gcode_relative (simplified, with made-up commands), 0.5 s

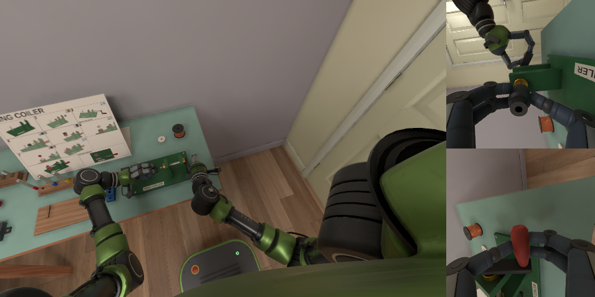R 475 -35 60, 56 -2 -83, -83 3 -56, 17, tips 0 -17 128, 12 17 130, -12 18 129. L 513 126 95, -1 -100 1, 21 -1 -98, 21, tips 0 20 129, 12 -19 131, -12 -18 130. Base. Camera 99 -22 792, 51 -17 -84, -32 -95 0

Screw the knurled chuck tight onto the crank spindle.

T1 G91 G1 X0.0 Y0.0 Z0.0 A0.0 B0.0 C0.0 S2.5
T2 G91 G1 X0.4 Y-11.5 Z-0.1 A-0.4 B0.2 C0.0 S6.3
